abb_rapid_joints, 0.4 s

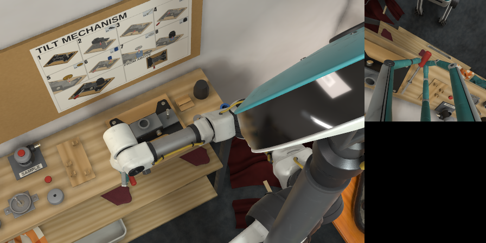R joints 54 20 -77 107 55 -98 1, 494 29 76, 4 0 -100, 19 98 1, 9, tips 0 -20 198, 3 5 198, -4 5 198. Torso joints 433. Base. Camera -82 255 1610, 36 -28 -89, -62 -79 0
MoveAbsJ [54.4,19.9,-76.9,106.9,54.9,-98.1,1.4], vmax, fine, tool0;
g_MoveTo 8.6;
Set_thumb [0.0,-19.8,198.5];
Set_index [2.9,4.9,197.9];
Set_middle [-4.4,4.8,197.6];
Set_torso [433.2];
Set_base [0.0,0.0,0.0];

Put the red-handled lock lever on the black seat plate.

MoveAbsJ [49.7,32.7,-78.6,124.0,51.6,-98.7,4.9], vmax, fine, tool0;
g_MoveTo 23.2;
Set_thumb [0.0,4.4,190.1];
Set_index [-22.8,-12.6,182.7];
Set_middle [20.5,-11.5,183.6];
